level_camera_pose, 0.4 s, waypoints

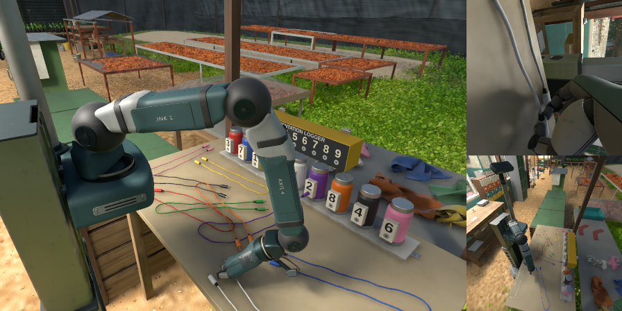R -11 665 578, -35 76 55, -85 0 -53, 0, tips 19 34 107, 18 58 108, 6 40 64. Base. Camera 1540, 0 46 89, 100 0 0
R497666394465576555415500447000t500500500i500500500m500500500 B500500500

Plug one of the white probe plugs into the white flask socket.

R502650401459568560432521430000t501520487i505480485
